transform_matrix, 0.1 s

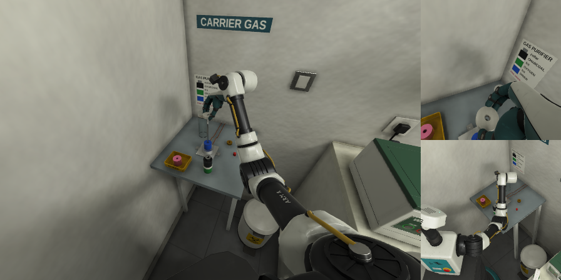R 626 -285 238, 3 40 -92, 100 -8 0, 38, tips 16 20 124, 24 73 125, 7 73 125, -10 42 56, -22 42 51. Base. Head -25 40. Camera 84 -40 618, 67 -32 -67, -42 -91 1
matrix: 0.075 0.997 0.033 0.626 0.913 -0.082 0.400 -0.285 0.402 0.000 -0.916 0.238; gripper: 0.038; thumb: 0.016 0.020 0.124; index: 0.024 0.073 0.125; middle: 0.007 0.073 0.125; ring: -0.010 0.042 0.056; little: -0.022 0.042 0.051
base: 0.000 0.000 0.000
head: -0.433 0.704

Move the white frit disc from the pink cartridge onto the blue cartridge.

matrix: 0.076 0.997 0.032 0.625 0.913 -0.082 0.401 -0.286 0.402 -0.001 -0.916 0.230; gripper: 0.023; thumb: 0.017 0.032 0.122; index: 0.023 0.067 0.124; middle: 0.006 0.067 0.124; ring: -0.010 0.042 0.057
head: -0.432 0.704
